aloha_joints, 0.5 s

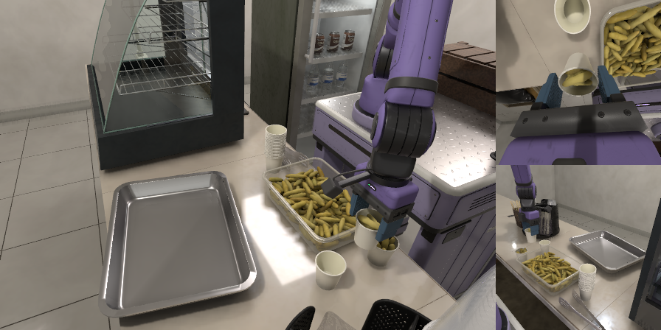R joints -38 34 6 114 -6 32 49, 631 308 150, 0 0 -100, 0 -100 0, 60. Camera 1023 594 569, -35 -74 -58, -91 42 1
[-0.672, 0.586, 0.107, 1.992, -0.106, 0.566, 0.852, 0.64]

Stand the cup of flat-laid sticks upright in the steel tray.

[-0.599, 0.595, 0.109, 1.979, -0.109, 0.571, 0.783, 0.63]
